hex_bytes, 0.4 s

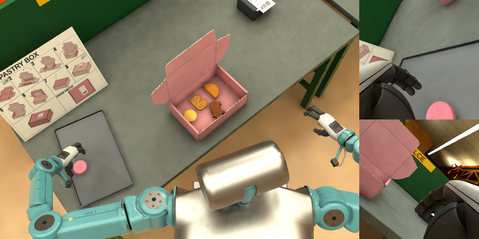R 402 1397 596, -32 82 47, -46 -57 68, 60, tips 15 9 124, 21 84 125, 5 84 125. L -493 1465 477, 0 100 0, -34 0 -94, 82, tips 15 2 124, 21 -95 126, 4 -95 125. Base. Camera 1527, -6 91 40, 100 6 0

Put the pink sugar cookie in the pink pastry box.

8008008008008008005EC80080080080080080080080080082A80C9928008008004137FF7C18008018348017FF841800800800800
